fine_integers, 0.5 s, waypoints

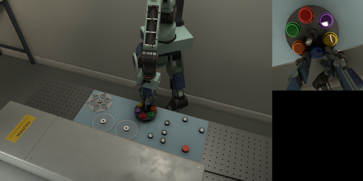R 412 -227 53, 0 0 -100, -61 -79 0, 35. Camera 1124 -484 941, -66 18 -73, 29 96 -2
41214,-22669,5297,-29685,10189,-63,3461

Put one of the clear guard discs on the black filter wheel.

41507,-23097,8901,-29865,9645,-69,3457
